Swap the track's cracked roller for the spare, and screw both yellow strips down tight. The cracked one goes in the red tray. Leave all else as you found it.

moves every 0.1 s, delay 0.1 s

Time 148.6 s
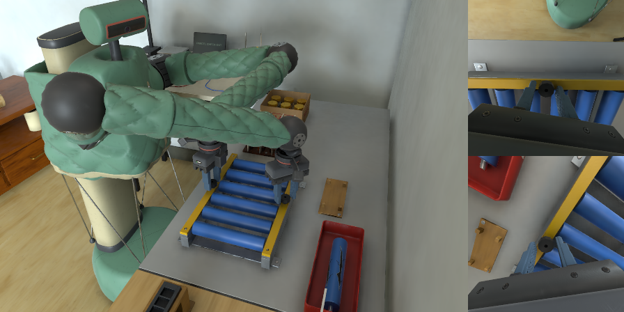C533 R533671453500600500413500451039e423571407 L479672472499600500544500590039e539610582

R500498501500441499500 L499498501500441500500
R499498501500441500500e503523489 L499497501500441500500
R499499502500441500500 L499499501500441500500
R499499501500441500500e504522491 L500498501500441500500
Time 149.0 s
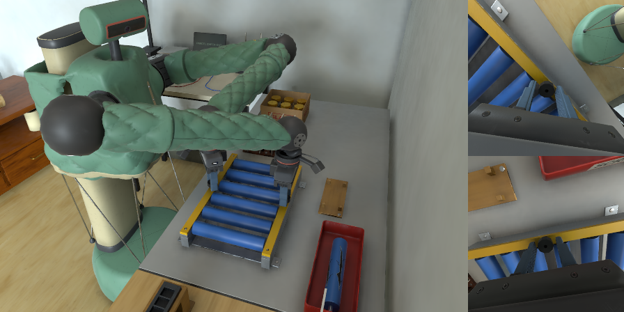C533 R533671452500600500478500403039e422579402 L479672472500600500463500593039e537602583

R500499501500442499500 L500499501500442500500e493482498
R500499501500442500500 L500498501500442499500
R499498502500441500500e505518493 L499498501500441499500
R499498502500442500500 L499498502500442500500
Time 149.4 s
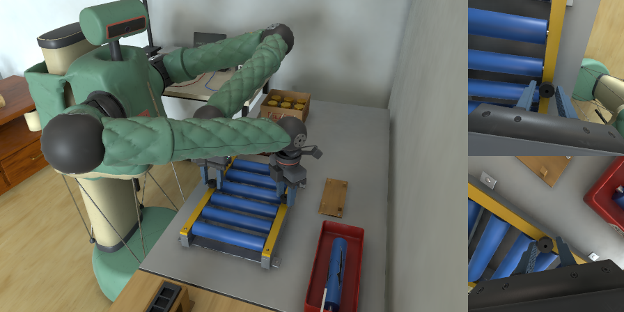C533 R533672452500600500558500419039e422585399 L480672472500600500406500534039e534593583

R499499501500442500500e504518494 L500498502500442500500
R500499501500441500500 L500499501500441500500
R500499501500442500500e505517495 L499498501500441500500e487478496
R500498502500440500500 L499498501500440500500
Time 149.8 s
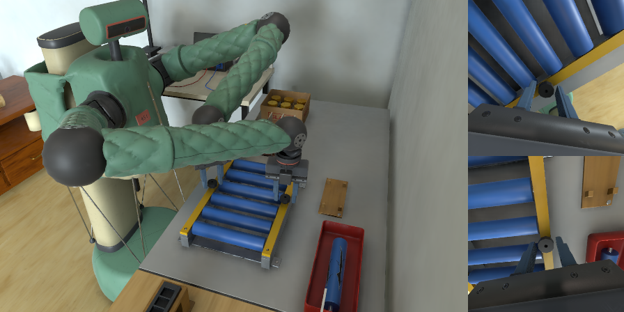C533 R532672452500600500599500487039e422591396 L480672472500600500411500454039e530584583

R499498501500440500500e505517495 L499498501500441500500
R499498501500440500500 L499499501500441500500
R499499501500441500500e504516496 L500498501500441499500
R499499502500441500500 L500498502500440499500
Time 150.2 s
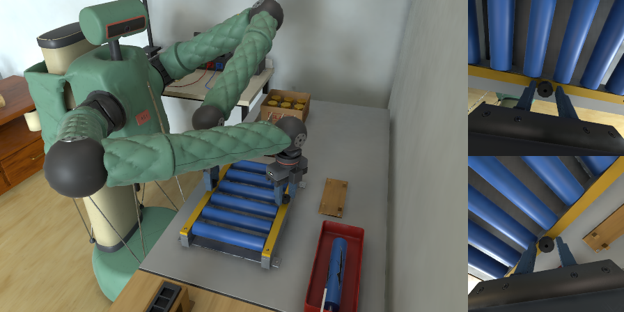C533 R532672452500600500576500565039e422596394 L480672472500600500475500403039e523572582

R499498502500441500500e505514497 L500498502500441500500e476473492
R500498501500448500475 L499498501500449500475
R500499501500469500500 L499498501500469500500
R500499501500489500500
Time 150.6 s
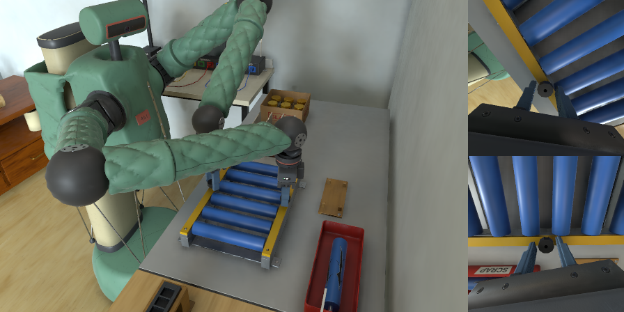C533 R532672453500600500505500600039e422600393 L480672472500600500553500415039e512559579

hold
L501499501500500500500
hold
hold
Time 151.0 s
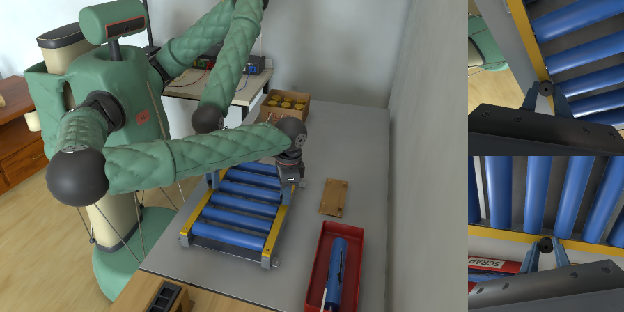C533 R532672453500600500495500600027e422600393 L479672472500600501561501421028e511557579

R500498501500523500500e503501501 L501499501500524500500
R500498501500546500500e503498502 L501499501500547500500
R500498501499558500500 L501499501499559500500
R500498501499559500500e503494503 L501499500499559500500
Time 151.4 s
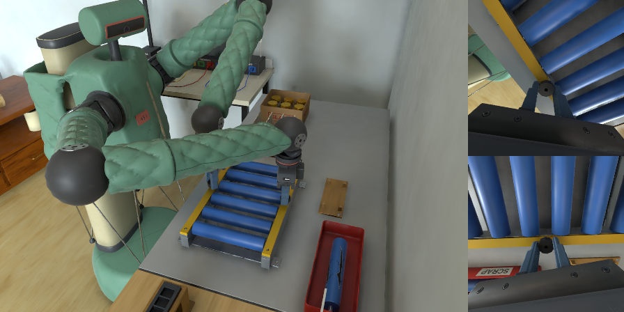C533 R532672453500600501526500597027e422599394 L479672472500600501534501406028e516563580

R500498500500560500500 L501499500499560500500
R500499500500560500500e504495503 L501499500499561500500
R500499500499560500500 L501499500499560500500
R499499500499559500500e505492505 L501499500499560500500
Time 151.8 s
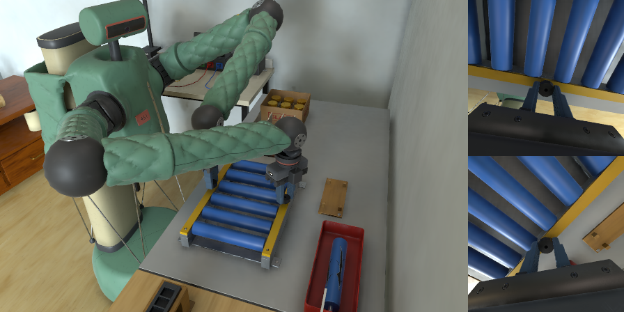C533 R532672453500600501593500538027e422594395 L479672472500600501445501416027e527578582

R499499500500560500500 L501499500499561500500e516533498
R499499500500560501500 L500499499499560500500
R499499500500560501500e506490506 L500499499499559501500
R499499500500559501500 L500500499500559501500
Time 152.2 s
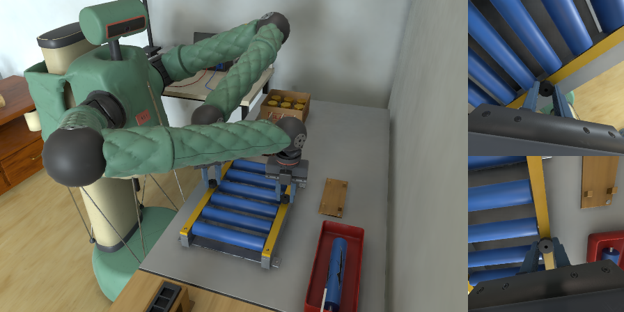C533 R533672453500600501594500465027e422590397 L479672472501600500403501475027e531586583

R499499500500559501500e506490507 L500500499500561501500
R499499500500560501500e507489507 L500500499499561501500e510529498
R499499501500560501500 L500500499499560501500
R499499501500559501500e507488508 L500500499499559501500
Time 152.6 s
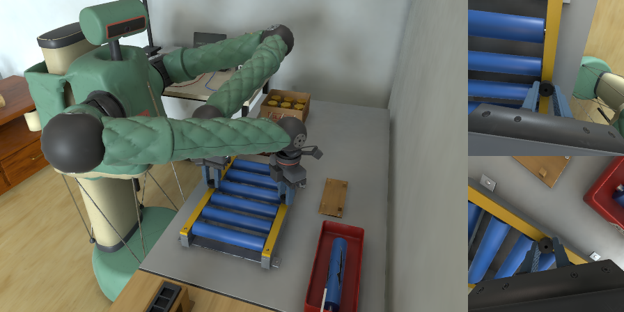C533 R533672453501600500537500407027e422585399 L480672472501600500417500555027e535596583

R498499501500560501500 L500500500499561501500
R498499501500558501500e507488509 L499500500500560501500
R498499501500558501500 L499500500500560501500
R498499501500559501500e508486511 L499500500500560501500
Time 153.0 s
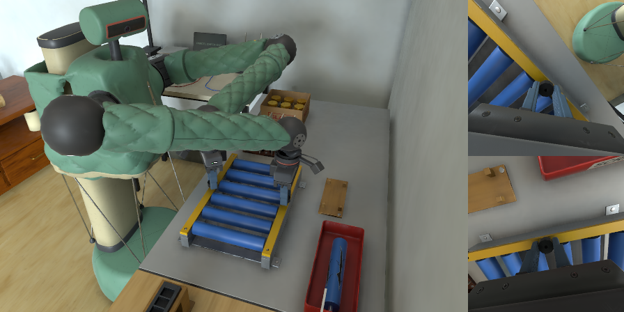C533 R533672453501600500456500410027e422577403 L480672472501600500484500599027e538604583

R499499501500558501500 L499500500500560501500e504522497
R499499501501559500500 L499500500500561501500
R499499501500560500500e510482516 L499500500500561501500
R499499501500560500500 L499500500500560501500
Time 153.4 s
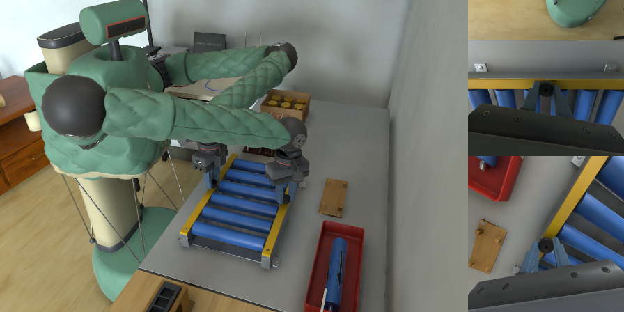C533 R533672452500600500402500482027e424567410 L480672472500600500571500571027e539613582

R499499502500559500500e512481518 L500500500500560500500
R499499502500558500500 L500500501500560500500
R499499501500558500500e513481521 L500500501500560500500
R499499501500541500500 L500500501500543500500
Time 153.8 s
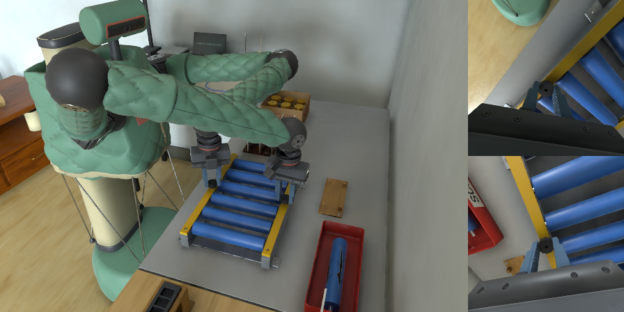C533 R532672452500600500415500553027e425559416 L479672472500600500600500505027e540618582

R499499501500519500500 L500500500500520500500
hold
hold
R500499501500500500512 L500500501500501500512
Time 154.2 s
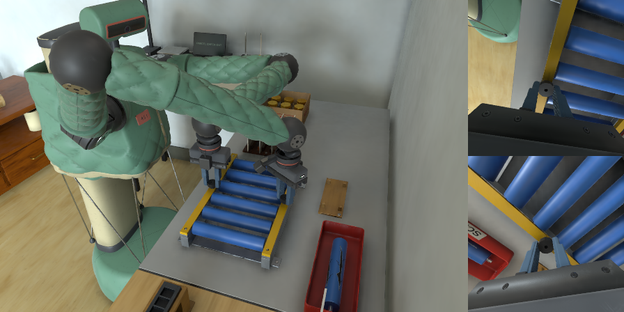C533 R532672452500600500440500580027e426555421 L479672472500600500595500468027e540620581

hold
hold
L500498501
R499497502500499500500
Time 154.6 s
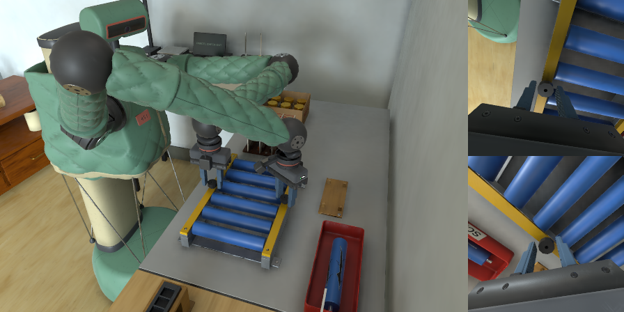C533 R533672452500600500440500580039e426555421 L480672472500600500594500467039e541621581

R499497502500483500500 L499498501500484500500
R499498501500461500500e503524482 L499499501500461500500e499494500
R499499501500446500500 L499499501500446500500
R499499501500442500500e501532476 L499498501500442500500
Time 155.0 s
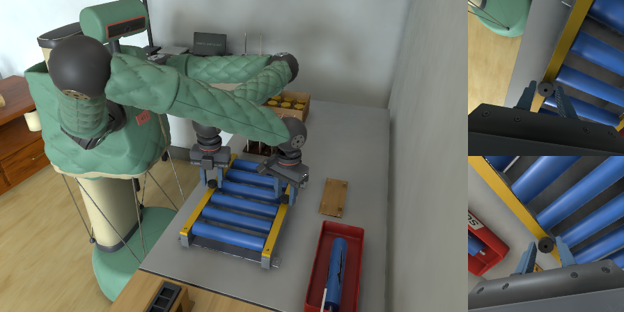C533 R533672453500600500422500563039e425558418 L480672472500600500600500492039e540619581

R500498501500441500500 L499498501500441500500
R499498501500441500500e502529481 L500498502500441500500
R499498502500441500500 L500498502500441500500
R499498502500442499500e503526485 L500498502500442500500e498488501
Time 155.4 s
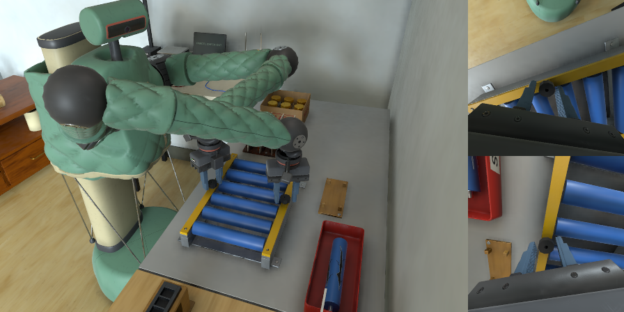C533 R533672452499600500401500484039e423568409 L480672472500600500573500568039e539613582

R500498501500442499500 L499498501499442500500
R499499501500442500500e504525487 L499499500500442500500
R499499501500440500500 L499499501500440500500
R500499501500440500500e504523489 L500498501500440500500
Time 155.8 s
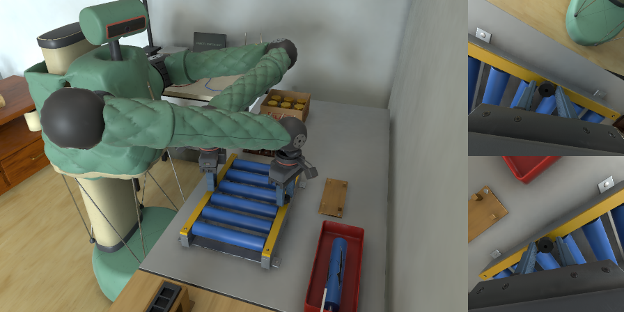C533 R532672453499600500454500411039e423579402 L479672472499600500489500599039e538605583

R500498501500441499500 L500498502500441500500
R500498502500441499500e504521491 L499498501500441500500e494482499
R499498502500441500500 L499499501500440500500
R499499501500441500500e505520493 L499498501500440499500
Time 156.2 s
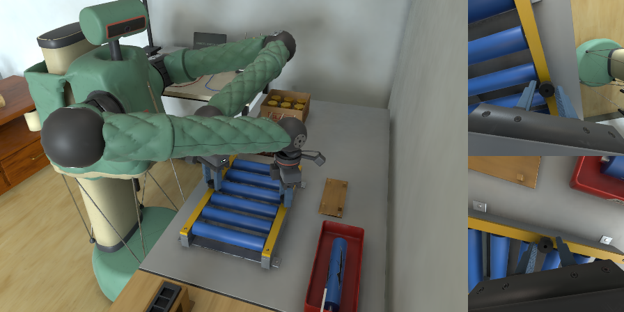C533 R533672453500600500525500403039e422583400 L480672472500600500426500567039e536599583

R500498501500441500500 L500499501500441500500
R499498501500441500500e504518494 L500498501500441500500
R499498501500440500500 L500499501500440500500
R499499501500442500500e504518494 L499498501500442500500e488478497
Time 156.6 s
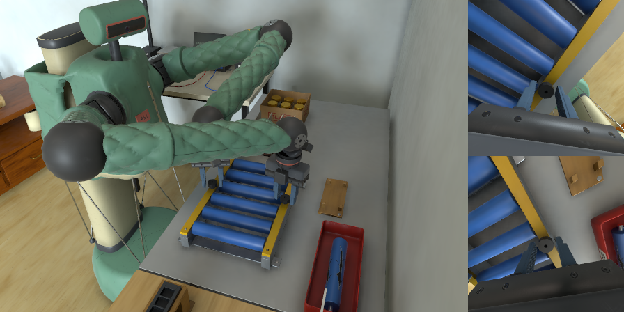C533 R533672452500600500589500454039e422589397 L480672472500600500401500488039e532590583

R500498501500440500500 L499498502500441500500
R499498502500441500500e505517495 L499498502500441499500
R500498502500440500500 L499498501500440500500
R499499501500441500500e504515496 L500498501500441500500
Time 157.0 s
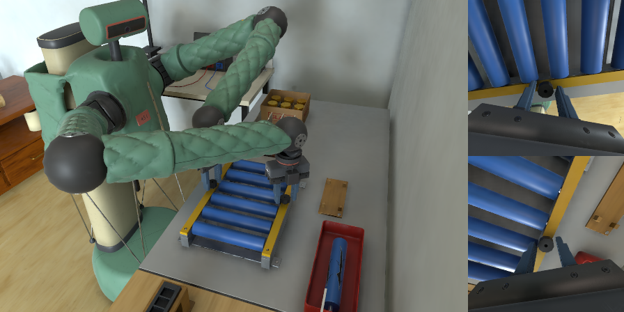C533 R533672452500600500594500535039e422594395 L480672472500600500442500419039e527578582

R500499501500441500500 L500498501500441500500
R499498501500441500500e505515497 L499498501500441500500
R499497501500442500500 L499498501500442500500
R499499501500451500475e504513497 L500499502500452500475
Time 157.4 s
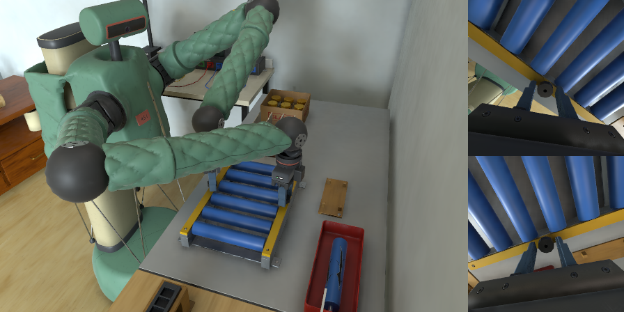C533 R533672452500600500537500593039e422598394 L480672472500600500521500402039e519567581

R500498502500474500500 L500499501500474500500
R500499502500492500500 L500498501
L500498501
hold
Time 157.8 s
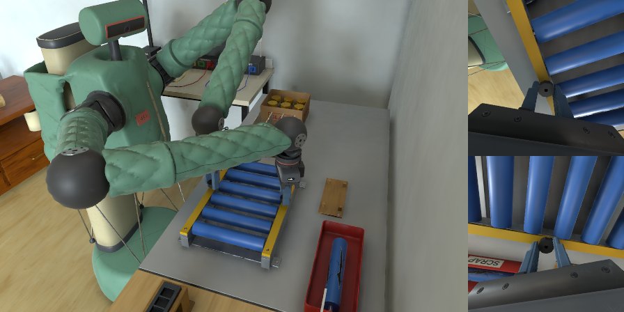C533 R532672453500600500493500600028e422601393 L479672472500600500562501421028e513560580

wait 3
R500499501500523500500 L501498501500524500500
R500499501500547500500e504495503 L501498501500547500500
R501499501500559500500e503495503 L501498501499560500500e526536500
R500499500499560500500 L500498500499560500500
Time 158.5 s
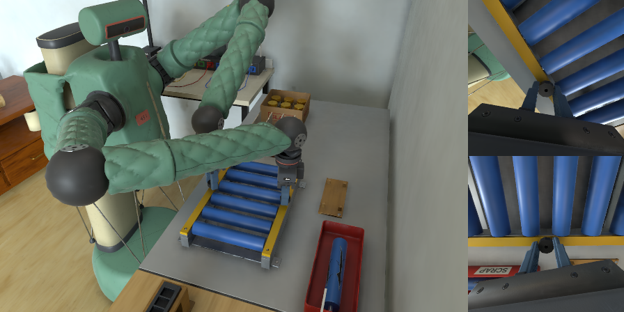C533 R532672453499600501533500594028e422599394 L479672472500600501525501403027e520568581

R500499500499560500500e503493503 L500499500499560500500
R499499501500560500500 L500499500499560500500
R499499501499559500500e505494504 L500499500499561500500
R499499501499559500500 L500499500499561500500
